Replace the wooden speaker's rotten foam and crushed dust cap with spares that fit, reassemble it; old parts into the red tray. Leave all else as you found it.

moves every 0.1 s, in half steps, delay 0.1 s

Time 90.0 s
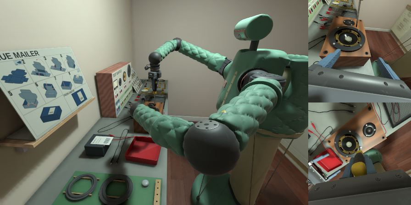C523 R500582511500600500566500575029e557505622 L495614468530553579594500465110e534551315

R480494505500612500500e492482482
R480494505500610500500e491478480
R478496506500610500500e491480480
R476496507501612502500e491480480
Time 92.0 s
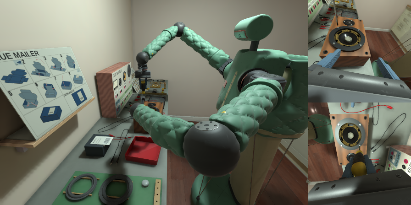C523 R480583514501600501400501499029e557476601 L495614468530553579594500465110e533552315

hold
R503496501500500500500
R504498502
R502504503
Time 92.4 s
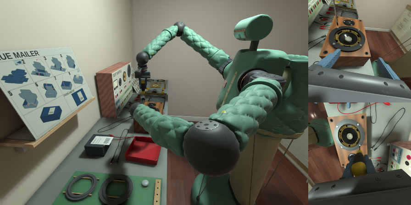C523 R480583514500600501400500501029e557476600 L495614468530553579594500465110e534552315

R502510503
R501514502
R503514501500492500500
R503508501500452500500
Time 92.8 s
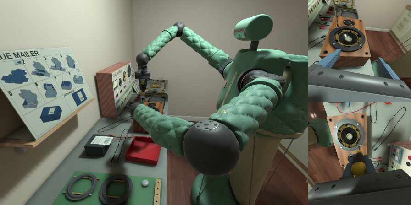C523 R479586514500600501400500500029e556477600 L495614468530553579594500465110e533552315

R504504502500408500500
R503504505499390498500
R503504505499384498500
R502504503499388498500e481552518
